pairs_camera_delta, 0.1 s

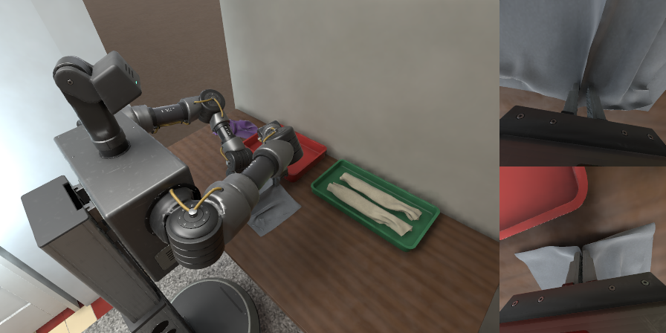R 119 75 1198, 9 72 69, 59 52 -62, 4. L -27 188 1149, 9 73 68, 59 51 -62, 15. Base. Camera 1755, -9 -72 -68

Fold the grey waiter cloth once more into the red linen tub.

R: position x=+0 y=+0 z=+1 rotation rx=+0.0 ry=-0.1 rz=+0.1 grip=+2 | L: position x=-1 y=+2 z=+3 rotation rx=+0.1 ry=+0.0 rz=+0.0 grip=-6 | base forward=+0 left=+0 turn_left=+0.0
